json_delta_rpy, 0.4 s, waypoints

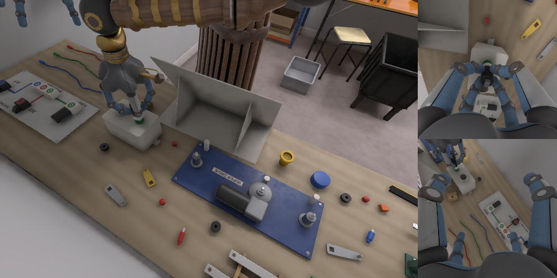R 567 10 337, 12 66 -74, 74 -55 -37, 195, tips 0 -110 179, 109 0 179, 0 109 179, -109 0 179. L 415 325 153, 0 0 -100, -2 100 0, 24, tips 0 22 178, 22 0 179, 0 -22 179, -22 0 178. Base. Camera 430 844 644, -29 -51 -81, -90 44 4

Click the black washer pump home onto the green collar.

{"right": {"position": {"x": 0.0, "y": 0.1, "z": 0.0}, "rotation": {"roll": 0.0, "pitch": -0.1, "yaw": 0.0}, "middle": {"middle_x": 0.0, "middle_y": -0.1, "middle_z": 0.0}}, "left": {"position": {"x": -0.3, "y": -0.3, "z": -10.0}, "grip": 0.04, "thumb": {"thumb_x": 1.0, "thumb_y": -20.3, "thumb_z": -11.2}, "index": {"index_x": -30.3, "index_y": -1.1, "index_z": -19.1}, "middle": {"middle_x": 1.8, "middle_y": 30.2, "middle_z": -18.2}, "ring": {"ring_x": 28.1, "ring_y": 0.9, "ring_z": -18.1}}}
